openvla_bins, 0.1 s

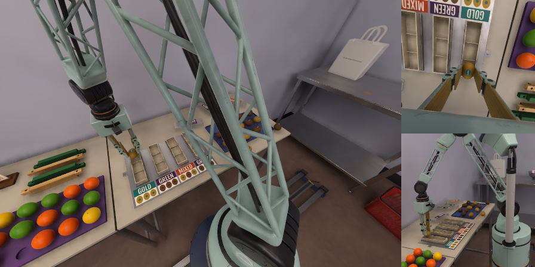R -353 87 681, 0 69 72, -87 35 -34, 41. Base. Head -30 46. Camera 1493, 0 -69 -72

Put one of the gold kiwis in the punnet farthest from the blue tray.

128 131 131 128 127 127 55 128 128 128 128 128
